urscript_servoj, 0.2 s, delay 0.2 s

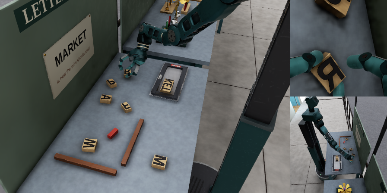R joints 28 35 43 28 -101 -9, 558 -119 886, 51 28 -81, 78 -55 30, 45, tips 0 -34 152, 19 11 149, -32 18 152. Torso joints 811. Base. Camera -52 845 1674, 34 -68 -65, -88 -48 4
servoj([0.4950, 0.6053, 0.7477, 0.4804, -1.7550, -0.1623])
rq_move(177)
set_thumb([0.000, -0.034, 0.152])
set_index([0.019, 0.011, 0.149])
set_middle([-0.032, 0.018, 0.152])
set_torso([0.811])
set_base([0.000, 0.000, 0.0000])

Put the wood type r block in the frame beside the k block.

servoj([0.5408, 0.3898, 1.3077, 0.5836, -1.9645, 0.1763])
rq_move(202)
set_thumb([0.000, -0.024, 0.149])
set_middle([-0.019, 0.011, 0.148])
set_base([0.000, 0.000, -0.0001])
